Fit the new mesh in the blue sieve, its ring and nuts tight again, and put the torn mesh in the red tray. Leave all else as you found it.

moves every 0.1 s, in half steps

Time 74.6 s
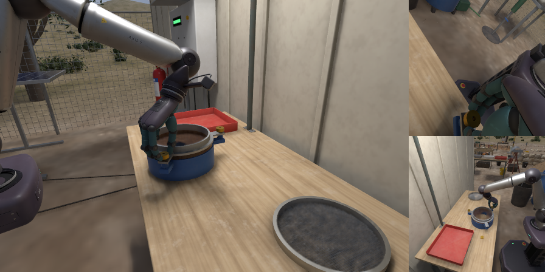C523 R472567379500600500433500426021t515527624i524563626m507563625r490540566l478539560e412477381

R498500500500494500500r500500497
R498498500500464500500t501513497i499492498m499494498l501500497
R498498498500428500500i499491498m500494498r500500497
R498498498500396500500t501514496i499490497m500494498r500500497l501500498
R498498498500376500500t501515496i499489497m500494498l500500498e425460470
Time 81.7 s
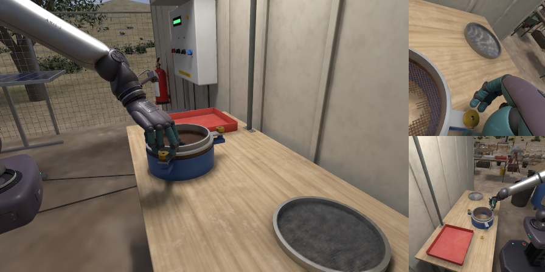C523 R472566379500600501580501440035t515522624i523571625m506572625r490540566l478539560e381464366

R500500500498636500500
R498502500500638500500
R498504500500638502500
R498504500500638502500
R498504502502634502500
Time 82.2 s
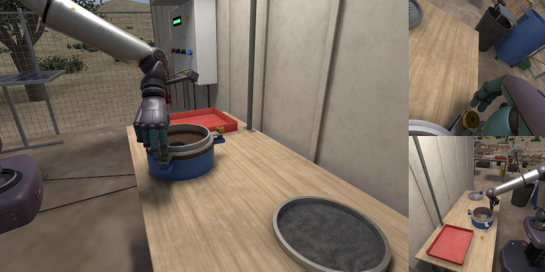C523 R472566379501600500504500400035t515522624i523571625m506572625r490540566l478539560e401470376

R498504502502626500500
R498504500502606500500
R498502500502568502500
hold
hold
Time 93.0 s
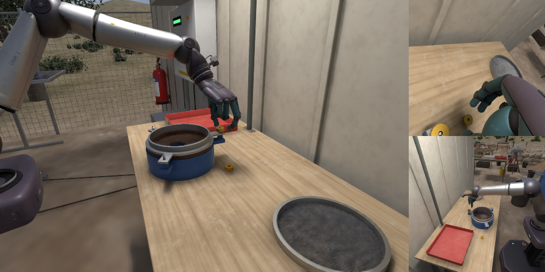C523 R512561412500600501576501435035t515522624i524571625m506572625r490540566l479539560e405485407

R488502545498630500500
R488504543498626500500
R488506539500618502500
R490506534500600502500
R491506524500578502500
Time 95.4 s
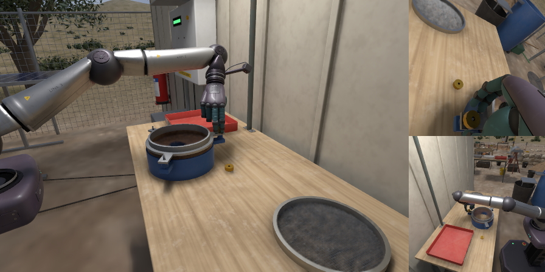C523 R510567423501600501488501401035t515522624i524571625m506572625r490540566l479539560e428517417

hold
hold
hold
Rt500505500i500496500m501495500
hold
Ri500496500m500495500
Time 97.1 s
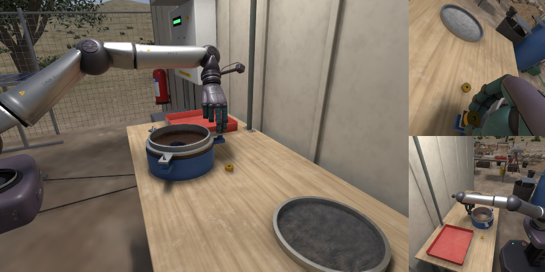C523 R510568423500600501520501402018t515530624i523563625m506562625r490540561l479540556e421510420

R498496496500364498500r500500497l500500498
R498498498500356498500
R498498498500356498500t501521493r500501497l500501498
R498500498500354500500
R498500498500362498500
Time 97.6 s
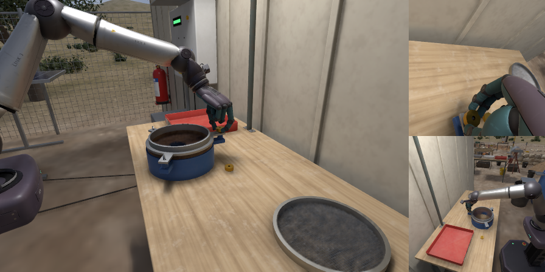C523 R510568422499600500594501466018t516530624i523564625m506561625r490541558l478541553e404486410

R498500498500372498500i499490497r500501498l500501498
R498500498500384498500
R498500498500392500500
R498500498502394500500t499519494r499501499
R498498498502394500500
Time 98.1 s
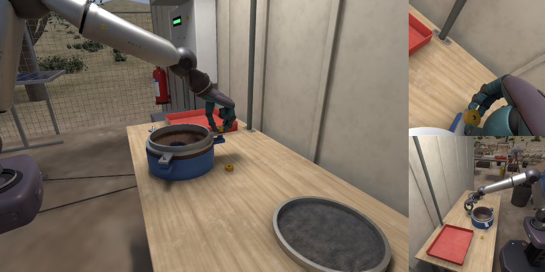C523 R510568422500600498589501546018t516531624i524564625m506562625r490542556l478541551e412477381

R498498500504386502500
R498498498504374502500
R498498498504364502500
R498496498506358502500
R498496498504356502500
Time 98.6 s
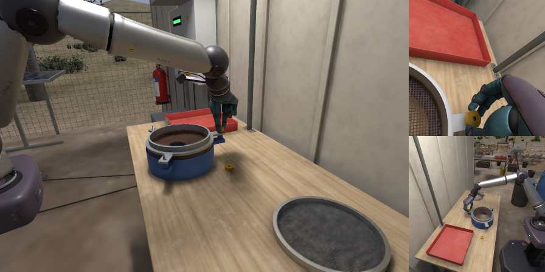C523 R510567423501600498517501598018t513530624i524563625m506562625r489542556l478541551e431489357

R498496496504358504500t503520494r500501500
R498498496502370502500
R498498496502386502500
R496498496500412502500
R496498496500448502500
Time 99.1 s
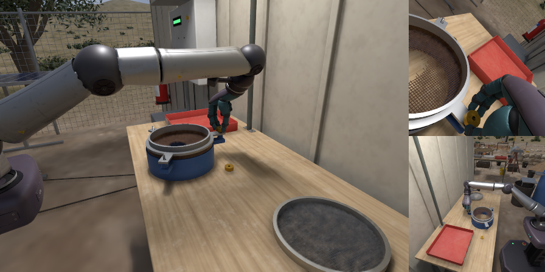C523 R510567423501600500442500582018t515530624i524563625m506562625r490543556l478541551e448515367

hold
R496498496500494502500t501515496i499493498m500493497
hold
Rt502517494i498492497m500492496
Rt502520494i498491497m500490496
Rt502517495i498492498m500492497
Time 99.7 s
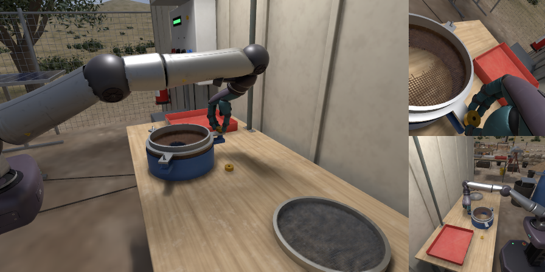C523 R510567423500600500434500575018t515530624i524564625m506562625r490543556l478541551e450519371

Rt501506499i500497499m500497499
R496498496500504500500t500499500i501501500m500501500
Rt500497500i501503500m500503500
R498498496500508500500t500495500i500505500m500505500
R498498498500534500500t501493500i500507500m500509500r500500503l500499503
R498496498500566500500t501495500i499505500m500508499r500499504
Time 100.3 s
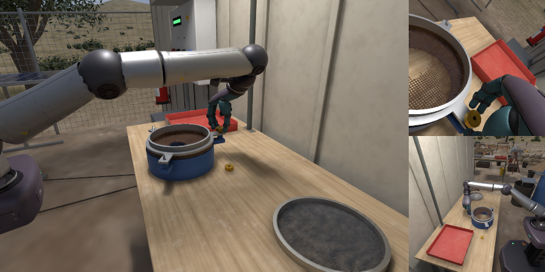C523 R510567423500600500442500581032t515523624i524570625m506570626r490543558l478541553e449517369

R498494498500600500500t500498500m500504500r501496505
R496494498500624500500r500498505l501498503
R498496500500638500500m500499500r500500504l501498503
R496498498502644500500r500501503l501499503
R498498498502644498500r500500502
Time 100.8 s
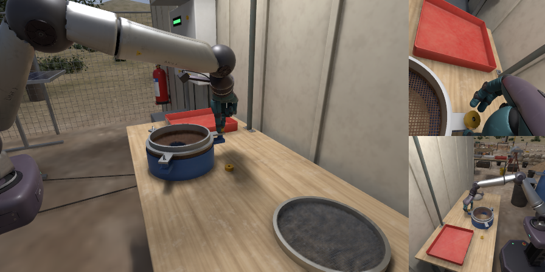C523 R510567423499600499526501597035t515522624i523571625m506572625r490541564l479539557e434492356

R498498496500642498500r500500502l500500502
R498496498500634498500
R500494498500624498500r500500501
R500492498502616496500
R502492498500612496500
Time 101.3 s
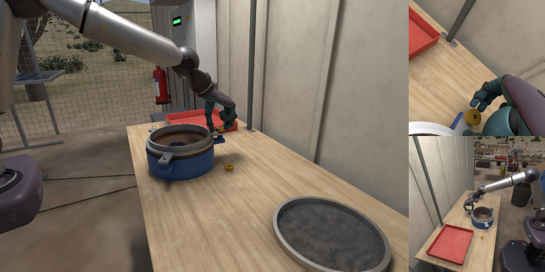C523 R510567422498600500592502539035t515522624i523571625m506572625r490541566l478539559e414477376

R500492498500610496500
R502492500498612496500
R502492500498622496500
R502494500498634496500
R500494500498642496500
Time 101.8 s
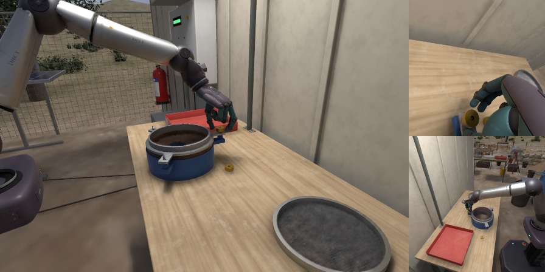C523 R510567422499600501590501456035t515522624i523571625m506572625r490541566l478539559e404483405

R500496500498646498500
R498498500498646498500
R498502502498642500500
R498504500498630500500
R498504500498612502500
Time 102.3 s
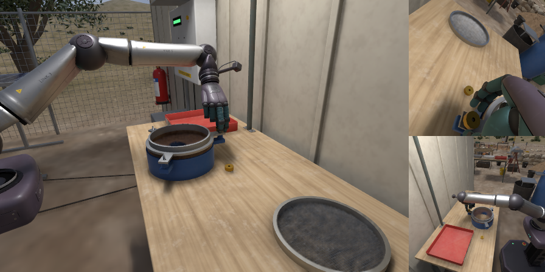C523 R511567423501600501512500401035t515522624i523571625m506572625r490541566l478539559e418507420

R496504498498576502500
R496502498500542502500
hold
R496498498
hold
hold
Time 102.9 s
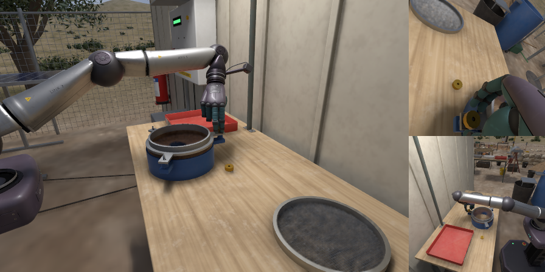C523 R510567423500600500486500401035t515522624i523571625m506572625r490541566l478539559e430518416

Rt500505500i500496500m500495500
hold
Rt500505500i500496500m500495500
Rt500505500i500495500m500495500
Rt500505500m500495500
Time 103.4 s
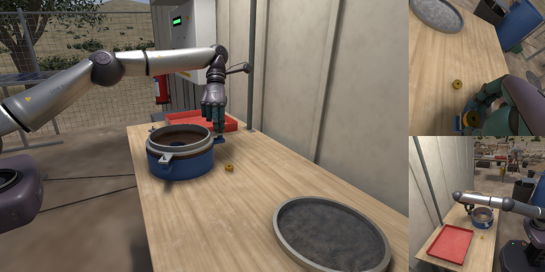C523 R510567423500600500486500401023t515528625i524565625m506565625r490541566l478539559e430518416

Rt500499500i500495500m500495500
Rt500499500i500499500m500495500
Rt501507498i500498499m500498499
Rt502517496i499495499m500496498r500500498l501501499
Rt502522493i499492497m500493496r500500497l501501497
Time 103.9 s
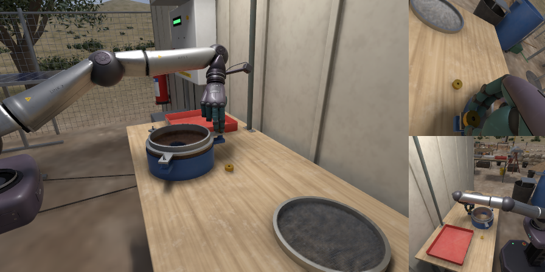C523 R510567423500600500486500401019t515529624i524564625m506562625r490541565l479539558e430518416

R500500498500480500500t502517495i499493498m500494497
R500498496500446500500i499492497m499493497r500500497
R500498496500410500500t502518495i499491498m499492497r500500497l500500498
R498498496500382498500t502519494l500500498
R498498496500366498500r500500497l500501498
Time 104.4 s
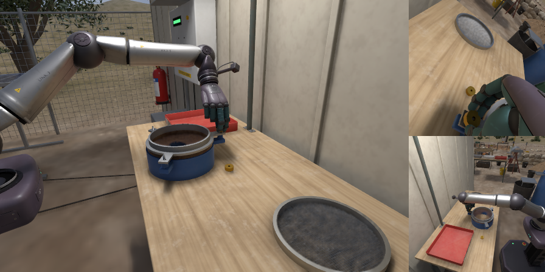C523 R510567423500600501536501407018t515530624i524563625m506562625r490540561l479540555e417506420

R498498496500358498500t503521493i498490497m500492496l500501498
R498500496500356500500t503522492m500491496r500501497l500501498
R498500498500354500500l500501498
R498502498500360498500t501522493r500501498l500501498
R498500498500374498500i498489496
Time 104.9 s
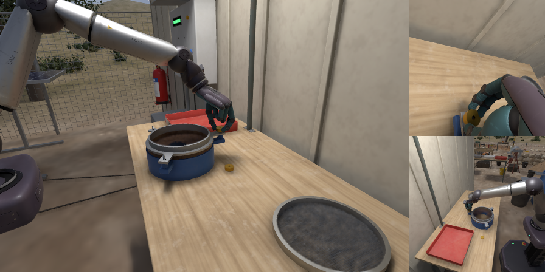C523 R510567422499600500598501482017t516530624i524564626m506561625r490542557l478542551e404482404

R498500498500386498500
R498502498502394500500t500520493i498488496r499501499
R498502498502396500500
R498500498502396500500
R498500500502388500500
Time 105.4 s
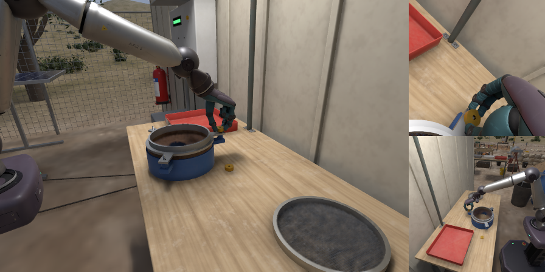C523 R510567422500600498583501556017t515531624i524565625m506562625r490542556l478542551e414477376

R498500500504376502500
R498498498504366502500
R498498498504358504500
R498498498504356502500
R498498498504354504500
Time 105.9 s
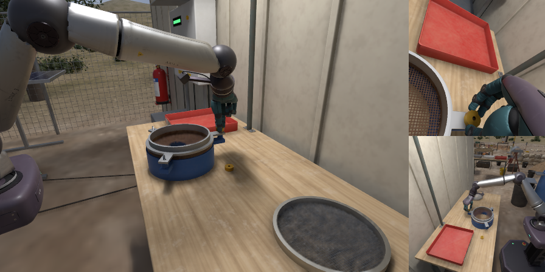C523 R510567423502600498501502600018t514530624i523563625m506562625r490542556l478542551e434493356

R498500496504366504500
R496500496502380504500
R496500496500406504500
R496500496500440504500
hold
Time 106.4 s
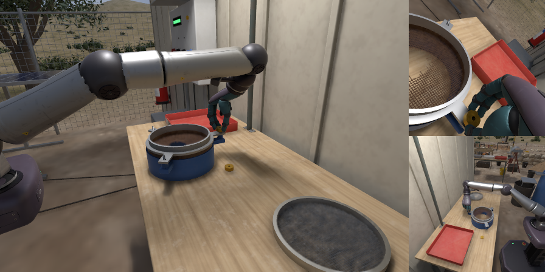C523 R510567423501600500437501577018t515530624i523563625m506561625r490542556l478542551e449517370

R496500496500492502500
hold
hold
Rt501519494i499491497m500493497
R496500496500504502500t500508498i500496499m500497499
Rt500499500i500501500m500501500
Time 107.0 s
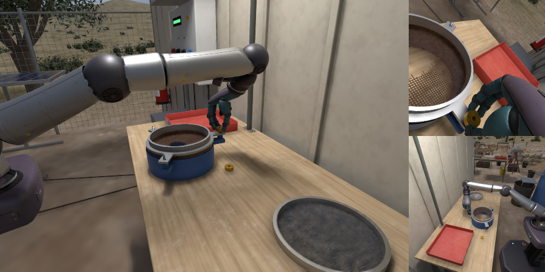C523 R510567423500600500434500575019t514529624i524563625m506562625r490542556l478542551e450519371

R496500496500510500500t500497500i500503500m500503500
R498498496500536500500t501496500i499505500m500505500
R498496496500568500500t501494500i500507500m500509500r500500503l500499503
R498494498500602500500i500505500r500499504
R496494498500626500500t500497500m501504500r501497504l501498506
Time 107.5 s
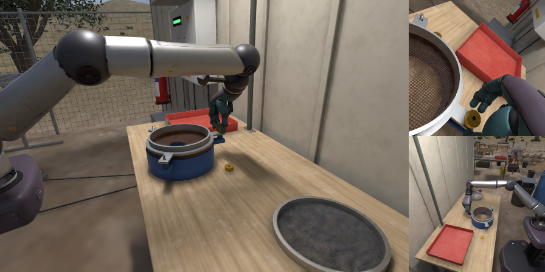C523 R510567423500600499468501595034t515522624i524571625m506571625r490542559l478541554e445508361

R496496500502640500500r500499505
R496496498502644498500r500499505l500500503
R498498498502644498500r500501503l500500502
R498496498500642498500r500500502l500500502
R500496498500632498500r500500502
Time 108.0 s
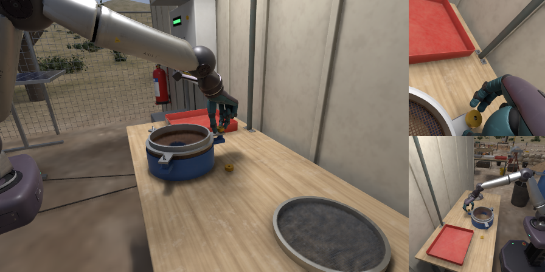C523 R510567423499600499563502577035t515522624i524571625m507571625r490540565l478540559e425483360

R500494498502620496500
R500492498502612496500
R500492498500608496500
R500492500500608498500
R502492500498610498500
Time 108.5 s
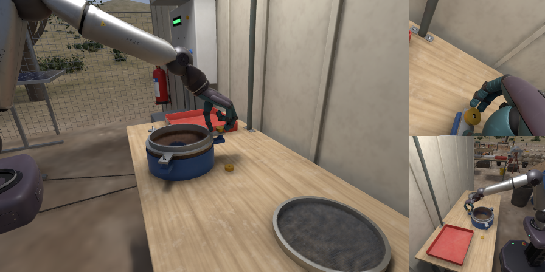C523 R509567422498600501600502509035t515522624i524571625m507571625r490540566l478540559e408477388

R502492500498622498500
R502494500498634496500
R502494502496642496500
R500496502496646496500
R500498502498646498500
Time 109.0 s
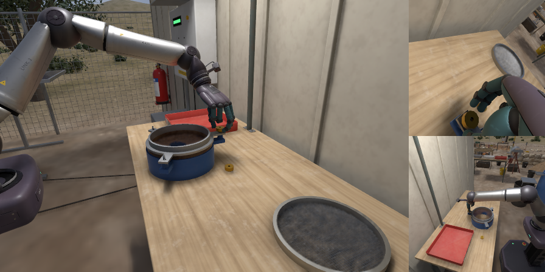C523 R510567422500600501564501423035t515522624i524571625m507571625r490540566l478540559e406491415

R498502502498642500500
R498502502498630500500
R496504500498612502500
R494502500500576502500
hold
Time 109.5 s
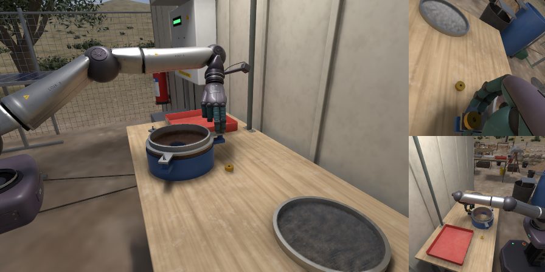C523 R510567422501600500490500400035t515522624i524571625m507571625r490540566l478540559e427515417

hold
hold
hold
R500500498
hold
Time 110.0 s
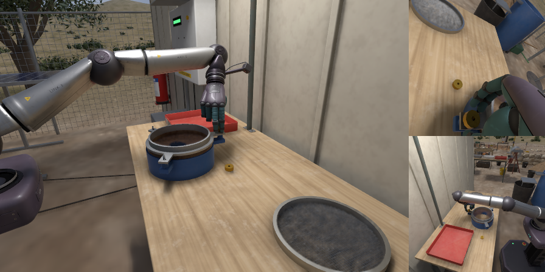C523 R510567423500600500487500401035t515522624i524571625m507571625r490540566l478540559e429517416

hold
Rt500505500i500496500m500496500
hold
Rt500505500i500496500m500496500
Rt500504500i500496500m500496500
Rt500504500i500496500m500496500
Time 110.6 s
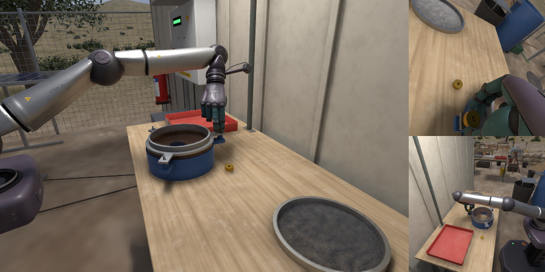C523 R510567423500600500487500401025t515527624i524566625m507567625r490540566l478540559e429518416

Rt500499500i500496500m500496500
Rt500499500i500496500m500496500
Ri500501500m500496500
Rm500498500
Rt501509498i499496499m500498499r500500499
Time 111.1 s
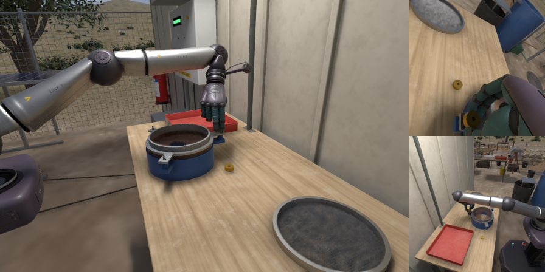C523 R510567422500600500487500401022t515526625i524565625m507562625r490540566l478540559e429518416

Rt501514497i499493499m499496498r500500497l501500497
Rt501511498i499494499
R498498498500482500500t501511497i499494498m500495498r500500497
R498498498500448500500t501513497i499493498m500494498r500500497l501501498
R498498498500412500500t501514496l501501498
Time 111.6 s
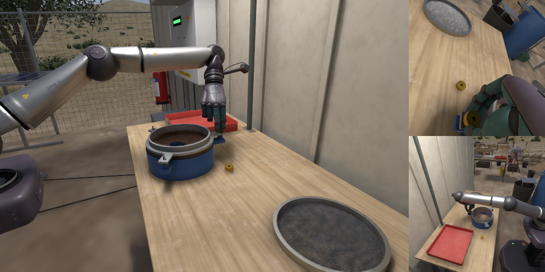C523 R510567423500600500503500400019t515529624i523563625m506562625r490540562l479540556e426514418

R498498498500382500500i499493498r500500497l500500498
R498498498500366500500t502516495i499491497m500493497r500500497l500500498
R498498498500356498500t502518494i499490496m500492496l500500498
R498500498500354498500t502520493i499489496m500491496r500501497l500501498
R498500498500354498500l500501498
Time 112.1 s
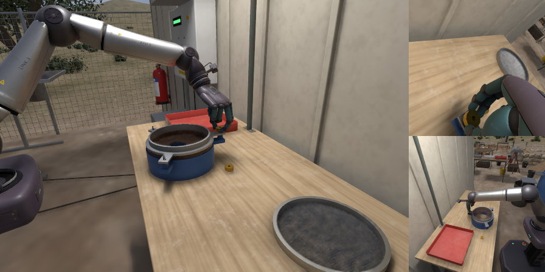C523 R510567422499600501577501436018t515529624i524563625m506561624r490540558l479541553e405490414

R498500498500360498500m499492497
R498500500500372498500r500501499l500501499
R496500500500384498500
R496500500500392500500
R496500498502396500500t501518494r499501499
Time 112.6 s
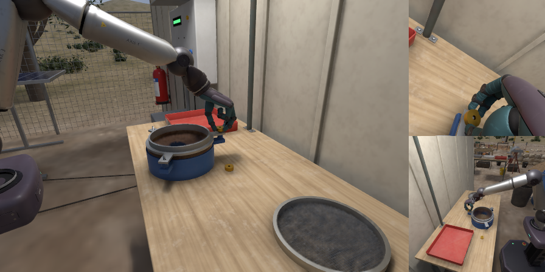C523 R510567422500600499596501529017t515530624i524564625m506562625r490542556l478542551e409477387

R498500498502396500500
R496500500502388502500
R496500500502376502500
R498498500504364502500
R498498498506358502500
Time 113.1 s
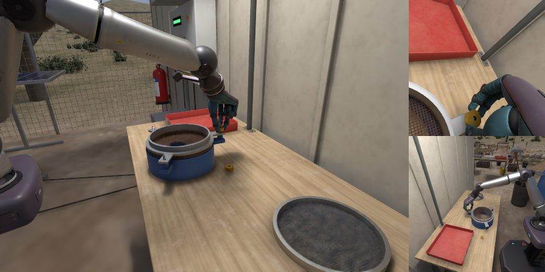C523 R510567423501600498541502591018t514530624i524563625m505562625r490542556l478542551e426484360

R498498498504354502500
R496498496504354502500
R496498496502366504500
R496498496502380504500
R496500496500406504500
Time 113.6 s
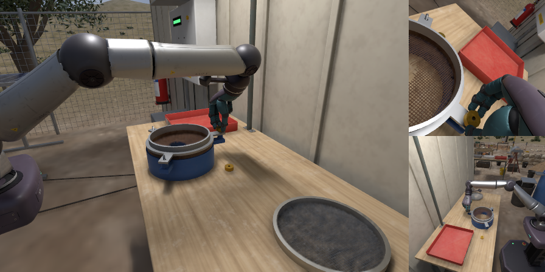C523 R510567423501600500449500586018t514529624i524563625m506561625r490542556l478542551e446510362

R496500496500440502500
hold
hold
Rt502515496i498492498m501495498r500501500
Ri498491498
